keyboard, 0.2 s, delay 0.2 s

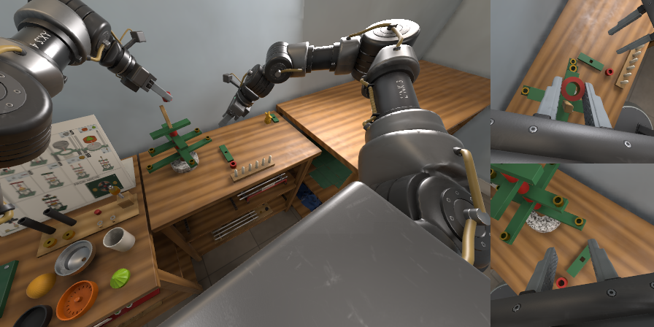R -85 385 556, -63 77 14, 21 -1 98, 43. L -267 268 525, 39 84 38, 69 0 -72, 29. Camera 592, 0 76 65, 100 0 0

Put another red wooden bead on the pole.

L> a8 f4 s9 x11
